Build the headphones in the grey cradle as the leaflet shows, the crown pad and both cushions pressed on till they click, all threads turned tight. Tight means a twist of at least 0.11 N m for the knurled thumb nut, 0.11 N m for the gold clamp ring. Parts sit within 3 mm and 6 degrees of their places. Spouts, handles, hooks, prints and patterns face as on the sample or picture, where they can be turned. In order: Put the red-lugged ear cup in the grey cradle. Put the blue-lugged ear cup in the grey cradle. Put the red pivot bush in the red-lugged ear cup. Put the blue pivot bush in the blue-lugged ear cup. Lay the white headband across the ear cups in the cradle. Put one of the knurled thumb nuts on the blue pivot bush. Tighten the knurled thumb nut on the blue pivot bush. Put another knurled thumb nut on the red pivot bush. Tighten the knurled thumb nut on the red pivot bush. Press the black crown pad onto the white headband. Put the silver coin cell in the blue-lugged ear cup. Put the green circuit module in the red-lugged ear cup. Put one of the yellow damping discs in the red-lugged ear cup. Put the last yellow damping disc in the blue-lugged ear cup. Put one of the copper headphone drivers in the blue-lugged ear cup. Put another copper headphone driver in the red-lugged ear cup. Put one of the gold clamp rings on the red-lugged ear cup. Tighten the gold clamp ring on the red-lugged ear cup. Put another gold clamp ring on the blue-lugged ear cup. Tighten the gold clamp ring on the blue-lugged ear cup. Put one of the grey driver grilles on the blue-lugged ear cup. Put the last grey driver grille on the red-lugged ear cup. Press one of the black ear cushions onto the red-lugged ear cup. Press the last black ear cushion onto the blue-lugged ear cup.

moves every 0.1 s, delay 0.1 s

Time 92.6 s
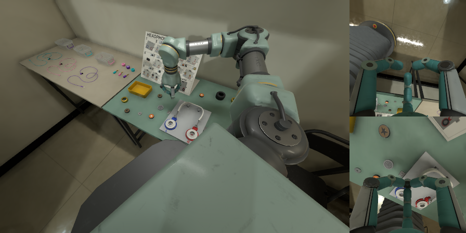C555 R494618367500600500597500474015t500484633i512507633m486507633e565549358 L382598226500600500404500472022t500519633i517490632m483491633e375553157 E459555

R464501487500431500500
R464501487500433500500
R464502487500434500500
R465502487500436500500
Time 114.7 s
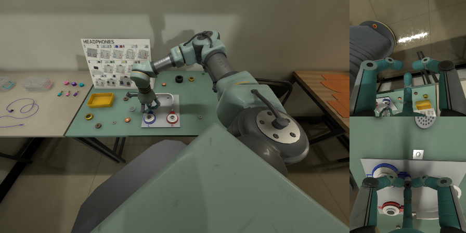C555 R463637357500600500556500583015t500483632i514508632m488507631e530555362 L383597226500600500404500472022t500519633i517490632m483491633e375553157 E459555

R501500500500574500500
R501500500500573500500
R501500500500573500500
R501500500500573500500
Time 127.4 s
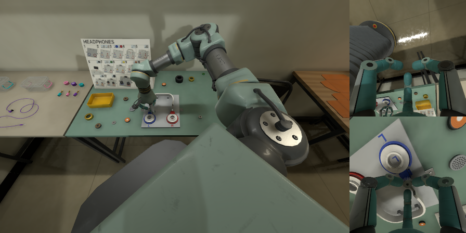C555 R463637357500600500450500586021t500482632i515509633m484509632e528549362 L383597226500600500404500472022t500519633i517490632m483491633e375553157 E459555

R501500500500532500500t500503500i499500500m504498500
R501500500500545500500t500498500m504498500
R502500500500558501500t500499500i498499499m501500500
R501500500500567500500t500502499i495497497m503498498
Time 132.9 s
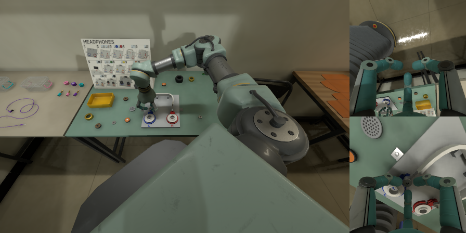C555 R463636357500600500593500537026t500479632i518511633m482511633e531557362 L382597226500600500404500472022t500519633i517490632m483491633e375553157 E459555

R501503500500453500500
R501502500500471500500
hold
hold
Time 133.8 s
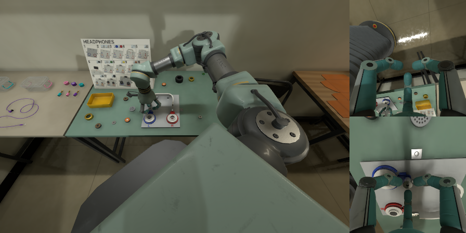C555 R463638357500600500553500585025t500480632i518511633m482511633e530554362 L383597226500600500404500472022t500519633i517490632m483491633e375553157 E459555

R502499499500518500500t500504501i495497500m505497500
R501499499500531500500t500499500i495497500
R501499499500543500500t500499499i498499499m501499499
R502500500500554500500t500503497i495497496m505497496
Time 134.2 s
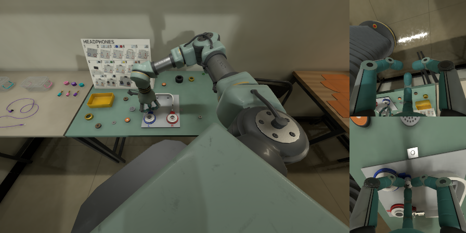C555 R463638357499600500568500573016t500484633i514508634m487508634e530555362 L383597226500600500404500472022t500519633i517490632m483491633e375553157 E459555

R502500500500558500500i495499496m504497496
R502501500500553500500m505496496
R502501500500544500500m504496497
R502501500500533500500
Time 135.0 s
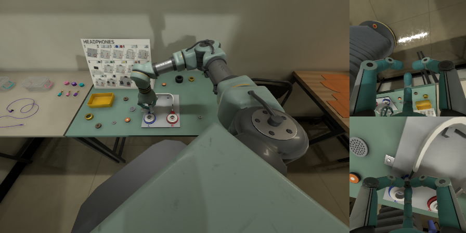C555 R463637357499600500599501484015t500484632i513506632m487508632e532561362 L382597226500600500404500472022t500519633i517490632m483491633e375553158 E459555

hold
hold
hold
R502501500500514500500
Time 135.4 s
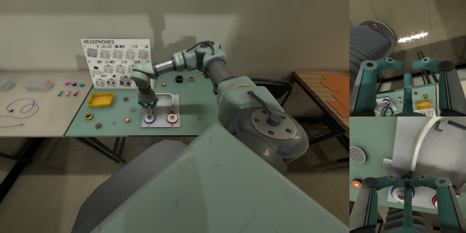C555 R463638357499600500596501473015t500484632i513506632m487508632e532562362 L382597226500600500404500472022t500519633i517490632m483491633e375553158 E459555

R503501500500529500500m504495497
R503501500499541500500
R502501500499544500500
R502501500499545500500
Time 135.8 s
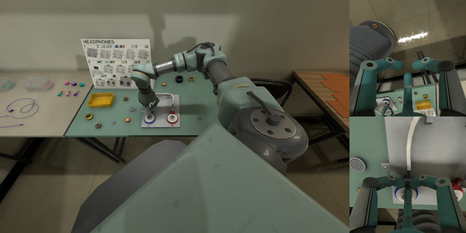C555 R463637357499600500586501449015t500484632i513506632m487508632e533563362 L382597226500600500404500472022t500519633i517490632m483491633e375553158 E459555

R502501500500545500500
R503501500500545499500t500504498m504494497
R502501500500542499500t500505498i494499497m504493496
R502501500500530500500
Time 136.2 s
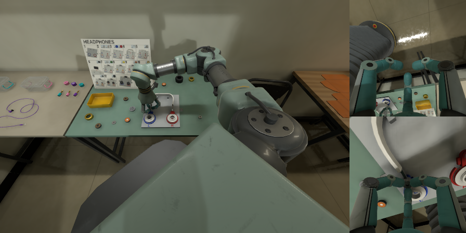C555 R463637357499600500549500413015t500484632i513506632m487508632e533567361 L382597226500600500404500472022t500519633i517490632m483491633e375553157 E459555

R502501500500516500500t500506497i492499496m505492495
Rm506491495
Rt500507496i491498495m507490494
hold
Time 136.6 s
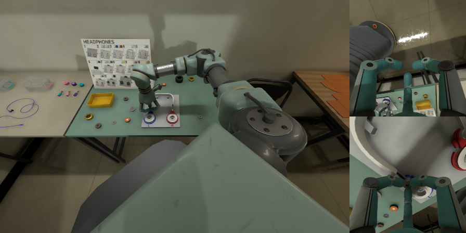C555 R463637357499600500525500403015t500484632i514506632m487508632e534568361 L382597226500600500404500472022t500519633i517490632m483491633e375553158 E459555

R502501500500502500500t500508495i489498494m508489493
R502501500500512500500
R502501500500524500500t500509495i488497493m509488492
R502501500500534500500
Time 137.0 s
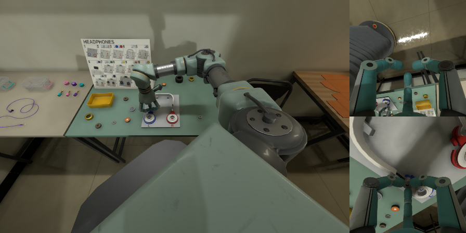C555 R463637357499600500518500402015t500484632i513506632m487508632e534569361 L382597226500600500404500472022t500519633i517490632m483491633e375553158 E459555

R502501500500535500500
R502501501500526500500
hold
R503501501
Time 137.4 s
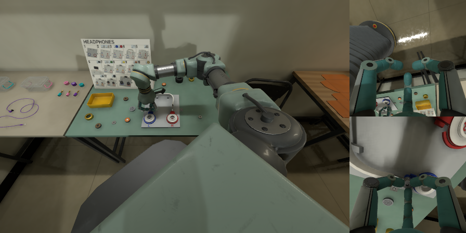C555 R463637357499600500483500401015t500484633i514506632m487509633e534571360 L382597226500600500404500472022t500519633i517490632m483491633e375553158 E459555

hold
Rt500509494i487498493m509486491
Rt500507496i490498495m507490494
R503500501t500502498i496500498m502496498
R503499501t500499500i501500500m499500500
Rt500498500i502501500m498501500
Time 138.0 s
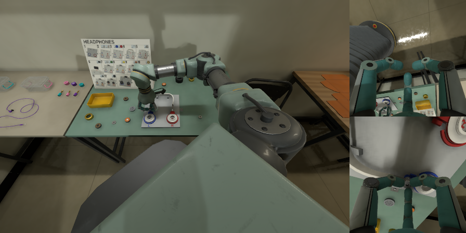C555 R463637357499600500481500402015t500484632i514505632m487509633e534572360 L383597226500600500404500472022t500519633i517490632m483491633e375553158 E459555

Rt500496500i504502500m497502500
Rt500495500i505503500m496502500
hold
hold
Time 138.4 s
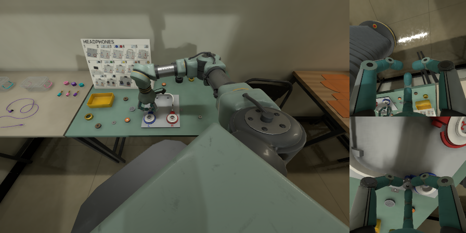C555 R464637357499600500481500402023t500480632i517508632m484511633e534571360 L382597226500600500404500472022t500519633i517490632m483491633e375553157 E459555

R501489499t500498500i502503500m498501500
R501478499500499500500m498500500
R504461499500494500500
R512453498500486500500
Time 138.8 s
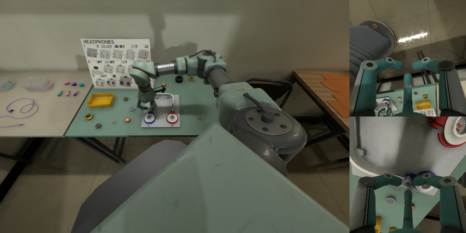C555 R464633357499600500481500402028t500478632i520510632m481512633e535570360 L383597226500600500404500472022t500519633i517490632m483491633e375553157 E459555

R530457495500476500500
R551470493500468500500
R568487490499461500500
R576498490499456500500
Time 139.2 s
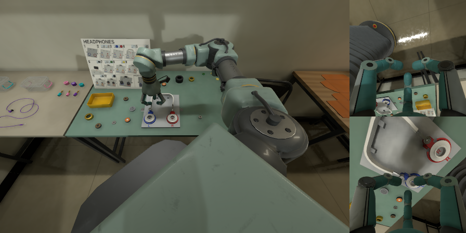C555 R475621356499600501510501400029t500477632i520511632m481511633e543560362 L383597226500600500404500472022t500519633i517490632m483491633e375553157 E459555

R578505489499452499500
R578507489500450499500
R578508488500449500500
R578508488500450500500
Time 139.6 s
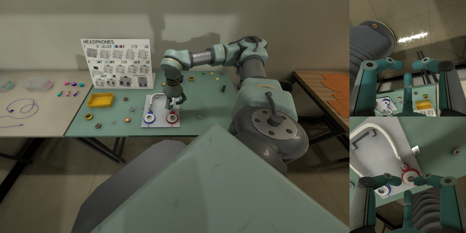C555 R500622352500600500561500421029t500477632i520511632m481511633e567556357 L382597226500600500404500472022t500519633i517490632m483491633e375553157 E459555

R576507489500451500500
R572506489500453500500
R562505491500456500500
R549504492500461499500
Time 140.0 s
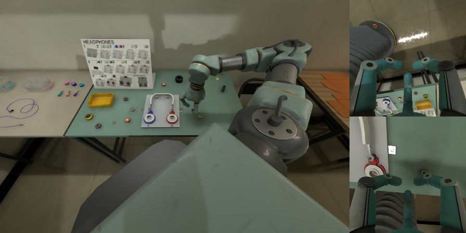C555 R526625349499600500594501466029t500477632i520511632m481511633e593554344 L382597226500600500404500472022t500519633i517490632m483491633e375553157 E459555

R534503495500470499500
R522501497500479499500
R512500498500489500500
R505499499500495500500
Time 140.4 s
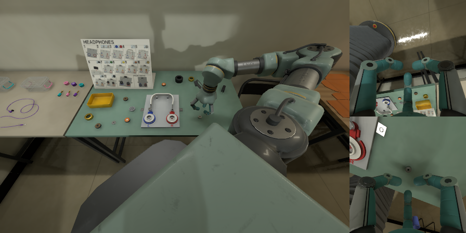C555 R537626347500600500600500500029t500477632i520511632m481511633e604552333 L382597226500600500404500472022t500519633i517490632m483491633e374553158 E459555

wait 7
R500499499
hold
hold
R500506499
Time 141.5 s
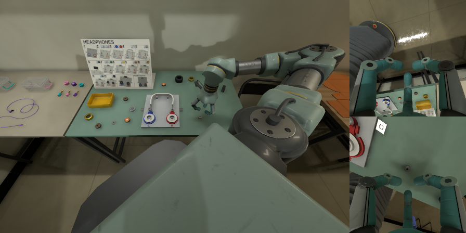C555 R538626347500600500600500502029t500477632i520511632m481511633e605552332 L382597226500600500404500472022t500519633i517490632m483491633e374553158 E459555

R499515499
R499527500
R498535501500499500500
R499537501
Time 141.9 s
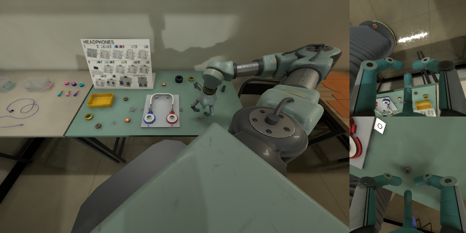C555 R537631347500600500600500502029t500477632i520511632m481511633e604553334 L382597226500600500404500472022t500519633i517490632m483491633e374553158 E459555

R499534500
R500526499501500500500
R500519499
R501510499
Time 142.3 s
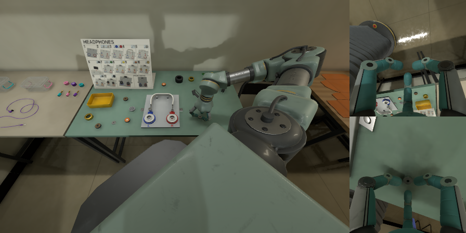C555 R537643347500600500600500503029t500477632i520511632m481511633e600555337 L382597226500600500404500472022t500519633i517490632m483491633e375553158 E459555

hold
hold
hold
Rt500505500i496499500m504497499
Rt500506500i496498500
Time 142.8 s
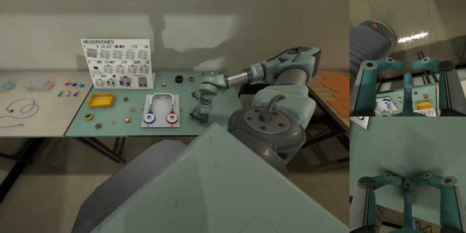C555 R537646348500600500600500503029t500477632i520511632m481511633e600556338 L382597226500600500404500472022t500519633i517490632m483491633e375553158 E459555

Ri496498500m504497500
Rt500504500i496498500m504498500
Rt500503500i496498500m504498500
Rt500503500i496498500m504498500
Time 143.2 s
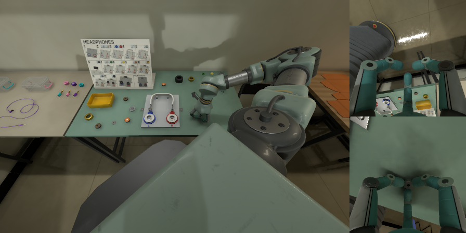C555 R537646348500600500600500503019t500483632i516509632m485508633e600556338 L382597226500600500404500472022t500519633i517490632m483491633e375553158 E459555

Rt500499500i499499500m501500500
Rt500502498i496498497m504498497
Rt500504496i493496494m507496494
Rt500506496i492495494m508495494
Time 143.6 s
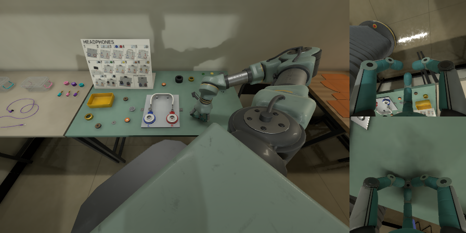C555 R537645348500600500600500503016t500484633i514508633m487508633e600556338 L382597226500600500404500472022t500519633i517490632m483491633e375553158 E459555

Rt500503498i495497497m505497497
Rt500504498i494497496m506497496
Ri494496496m507497496
Rt500505497i493496495m508496495
hold
Ri492495495
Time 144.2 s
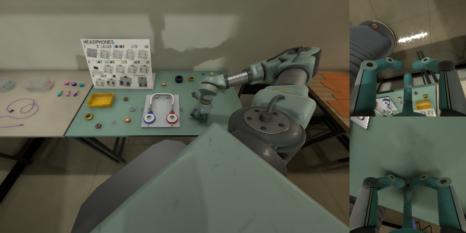C555 R537646348500600500600500503015t500485632i514508632m487507632e600556338 L382597226500600500404500472022t500519633i517490632m483491633e375553158 E459555

hold
R500495499
R500490500
R500480500
R501471499500498500500
R500463499500490500500
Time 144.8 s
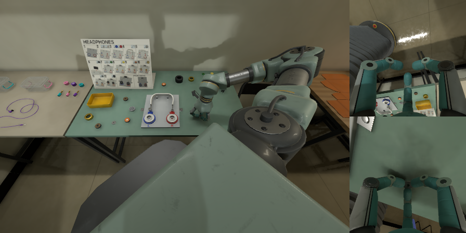C555 R537642348500600500600500503015t500485632i514508632m487507632e600555337 L382597226500600500404500472022t500519633i517490632m483491633e375553158 E459555

R497458500500480500500
R490459502500468500500
R481463504500458500500
R469473507500449500500
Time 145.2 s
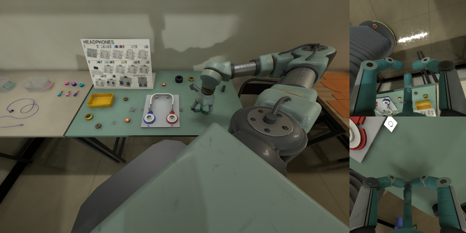C555 R535628348500600500596500528015t500485632i514508632m487507632e603553335 L382597226500600500404500472022t500519633i517490632m483491633e374553158 E459555

R459484509500443500500e464502533
R452496511500439500500e454501537
R450503511500437500500
R451507511500436500500
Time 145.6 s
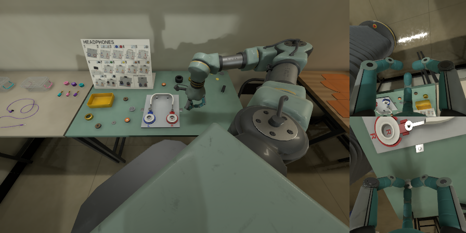C555 R521624351500600500558500581015t500485632i514508632m487507632e593553344 L382597226500600500404500472022t500519633i517490632m483491633e374553158 E459555

R452508510500437500500
R457507509500439500500
R462506508501441500500
R470504507501446500500
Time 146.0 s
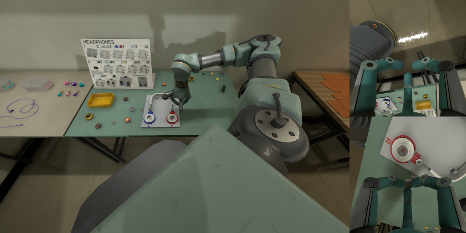C555 R505627355500600500489500599015t500485632i514508632m487507632e576554354 L382597226500600500404500472022t500519633i517490632m483491633e375553157 E459555

R477504505500452500500
R483502504500463501500
R487502502500475501500
R492500501500487501500
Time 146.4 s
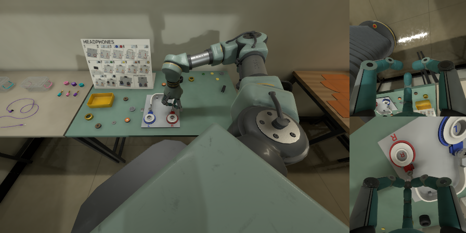C555 R497628357500600500439500580015t500485632i514508632m487507632e566553358 L382597226500600500404500472022t500519633i517490632m483491633e375553157 E459555

hold
hold
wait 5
Rm508495494
hold
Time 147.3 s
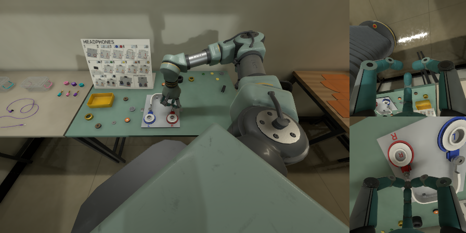C555 R495629357500600500434500575015t500485632i514508632m487507632e564553358 L382597226500600500404500472022t500519633i517490632m483491633e375553157 E459555

hold
R502506499
R503513499
R503517499500499499500
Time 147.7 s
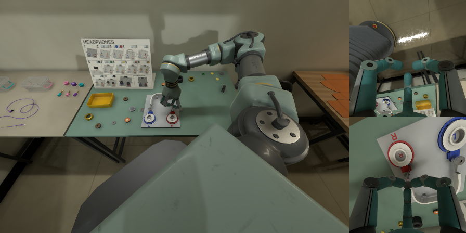C555 R496630357500600500434500575015t500484632i514508632m487507632e564553358 L382597226500600500404500472022t500519633i517490632m483491633e375553157 E459555

R502516500
R501511500
R501507499
R501504499
